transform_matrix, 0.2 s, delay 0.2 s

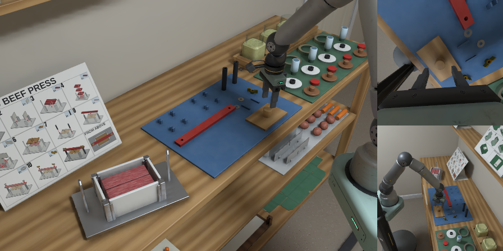R 228 -419 90, 0 0 -100, 17 -98 0, 56. Base. Camera 624 676 892, -7 -77 -63, -99 10 -1
matrix: 0.985 0.175 0.005 0.228 0.175 -0.985 0.001 -0.419 0.005 -0.001 -1.000 0.090; gripper: 0.056
base: 0.000 0.000 0.000

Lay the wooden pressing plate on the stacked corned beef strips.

matrix: 0.986 0.166 -0.004 0.228 0.166 -0.986 0.002 -0.418 -0.003 -0.003 -1.000 0.056
base: 0.000 0.000 0.001
